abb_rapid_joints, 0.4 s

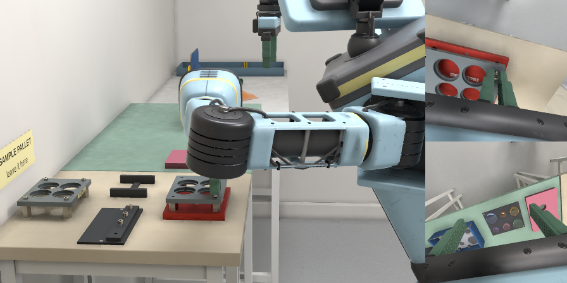R joints 25 120 28 110 126 -99 31, 375 -398 247, 0 0 -100, 0 100 0, 110. L joints 125 42 -86 123 98 -94 89, 410 153 66, 0 0 -100, -14 99 0, 8. Torso joints 385. Base. Camera 127 1398 511, 22 -94 -26, -98 -22 -2
T_ROB_R: MoveAbsJ [25.0,119.6,27.6,110.3,126.1,-98.9,31.5], vmax, fine, tool0;
T_ROB_R: g_MoveTo 110.0;
T_ROB_L: MoveAbsJ [124.9,42.0,-86.1,122.9,98.2,-94.0,89.1], vmax, fine, tool0;
T_ROB_L: g_MoveTo 8.4;
Set_torso [384.7];
Set_base [0.0,0.0,0.0];

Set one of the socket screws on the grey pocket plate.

T_ROB_L: MoveAbsJ [123.9,42.1,-86.7,123.2,96.9,-93.3,89.2], vmax, fine, tool0;
T_ROB_L: g_MoveTo 0.3;
